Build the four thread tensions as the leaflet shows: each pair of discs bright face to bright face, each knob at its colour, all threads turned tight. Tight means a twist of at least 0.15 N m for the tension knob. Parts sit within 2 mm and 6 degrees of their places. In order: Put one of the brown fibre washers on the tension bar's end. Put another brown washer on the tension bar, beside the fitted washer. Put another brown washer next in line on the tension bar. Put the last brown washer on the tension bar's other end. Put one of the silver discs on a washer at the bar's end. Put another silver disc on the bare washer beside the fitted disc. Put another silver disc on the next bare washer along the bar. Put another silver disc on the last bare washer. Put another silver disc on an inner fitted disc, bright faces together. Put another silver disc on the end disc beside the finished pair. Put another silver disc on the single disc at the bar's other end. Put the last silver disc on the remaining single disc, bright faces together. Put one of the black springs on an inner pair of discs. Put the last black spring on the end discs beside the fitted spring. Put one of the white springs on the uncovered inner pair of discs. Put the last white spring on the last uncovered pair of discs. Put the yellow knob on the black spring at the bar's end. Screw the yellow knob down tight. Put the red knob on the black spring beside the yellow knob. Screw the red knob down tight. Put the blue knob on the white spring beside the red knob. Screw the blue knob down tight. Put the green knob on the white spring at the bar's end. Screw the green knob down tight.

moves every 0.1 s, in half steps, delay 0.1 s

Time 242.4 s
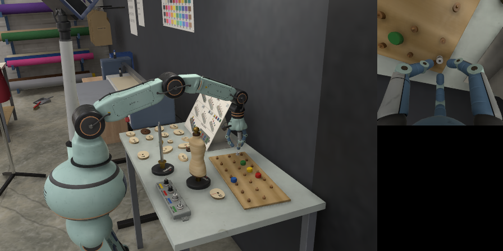C521 R553676650500600500490500599031t500477646i521512646m480512647e478589617

R503522499500496500500
R501530498
R500532500500498500500
R500528500
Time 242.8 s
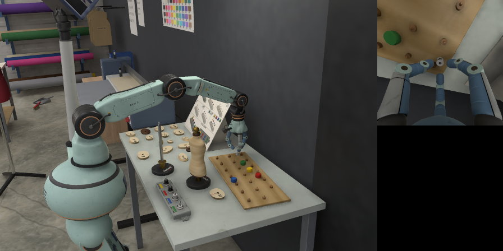C521 R554682650500600500488500599031t500477646i521512646m480512647e479593617

R500522500
R500514500
R500508500
R500504500
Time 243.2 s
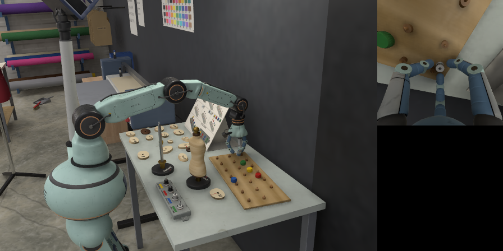C521 R554686650500600500487500599031t500477646i521512646m480512647e479595617

hold
hold
Rt500504500i496498500m504497500
hold
Rt500504500i496498500m504497500
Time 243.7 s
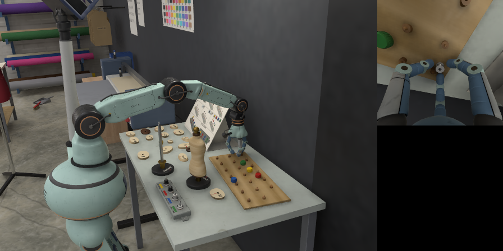C521 R554686650500600500487500599025t500480646i518511646m482510647e479595617

Rt500504500i496497500m504497500
Rt500504500i496497500m504498500
Rt500504500i496497500m505498500
Rt500504500i496498500m505498500
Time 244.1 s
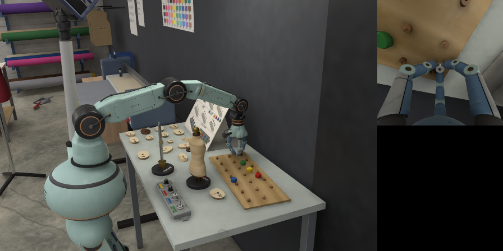C521 R554686650500600500487500599017t500484646i514508647m486508647e479595617

Rt500501500i499499499m502499499
Rt500505498i493496496m507495496
Rt500509495i486493492m513492492
Rt500512493i483491490m516491490
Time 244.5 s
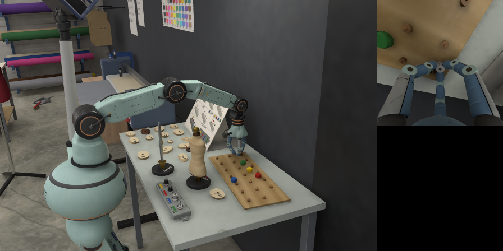C521 R554686650500600500487500599014t500485647i513507646m488507647e479595617

Ri484492491
Ri485492491
hold
hold
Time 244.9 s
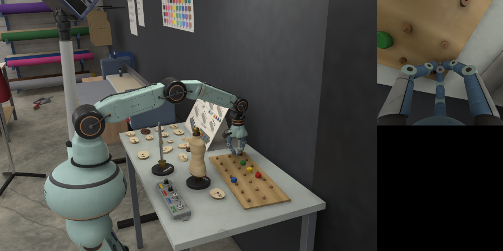C521 R554686650500600500487500599012t500486645i513507646m488507646e479595617

R500492500
R500482500
R499470497
R499464493
R496460475500502500500
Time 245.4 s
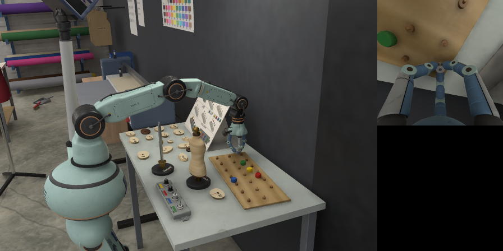C521 R553680650500600500487500599012t500486645i513507646m488507646e478591617

R494456453500506500500
R493452427500510500500
R495452412500514500500
R497458400500520500500
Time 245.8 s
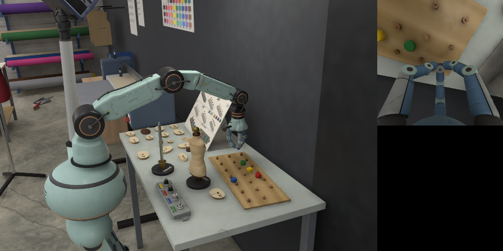C521 R552670635500600500494500600012t500486645i513507646m489507646e476577609

R499468392499526502500
R498482386499534502500
R495490378499542502500
R490494375500548500500m515490490
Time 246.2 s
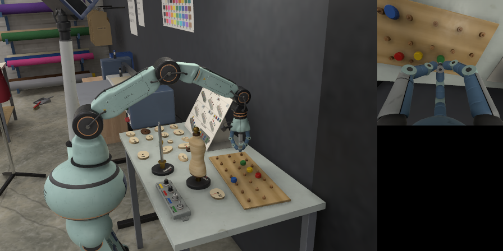C521 R552666611500600500519500598012t500486645i513507646m489507646e475568596

R484498369500552500500
R481496372497552501500
R476494372497552501500
R474492380500548500500
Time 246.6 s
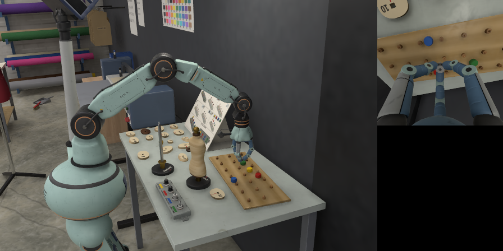C521 R549665582500600500556500583012t500486645i512507646m488506646e473561582

R469492388500546500500
R464496406499540502500
R457498421497534501500
R450500435497530501500
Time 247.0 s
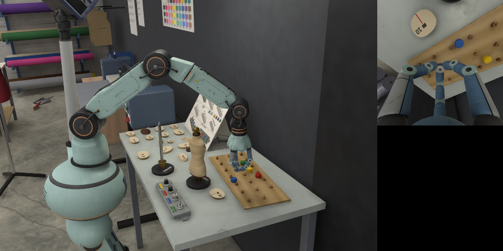C521 R541664561500600500578500562012t500486645i512507646m488506646e468556572

R439502440499526502500
R427504447500522500500
R413508451500520500500
R398510454499518502500
